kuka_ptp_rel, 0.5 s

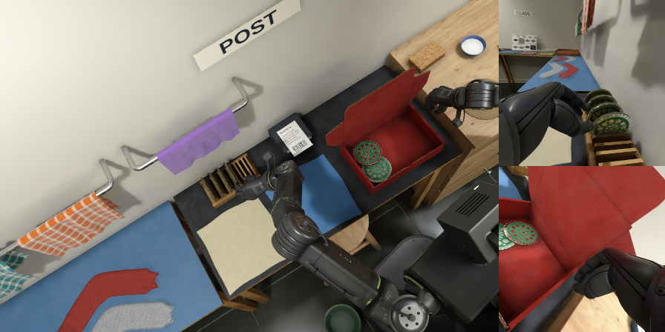R joints 84 100 -86 137 66 -57 39, 395 -345 152, 1 0 -100, 100 9 1, 4, tips 13 31 105, 18 47 105, 3 48 106, -11 48 102, -23 50 92. L joints 109 13 -147 80 -119 72 4, 682 242 123, 71 8 -70, 1 -99 -11, 18, tips 12 -24 105, 18 -55 106, 3 -55 105, -10 -55 102, -23 -57 92. Torso joints 656. Base. Camera 138 340 1502, 38 -10 -92, -67 -72 -19

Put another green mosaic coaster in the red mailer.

R: PTP_REL {A1 -0.11, A2 0.06, A3 -0.16, A4 0.05, A5 -0.25, A6 0.20, A7 0.10}
R: GRIP(3.9)
L: PTP_REL {A1 -5.52, A2 0.22, A3 2.91, A4 -6.77, A5 -5.10, A6 0.48, A7 -4.11}
L: GRIP(18.0)
SET_torso({t1 1.2})
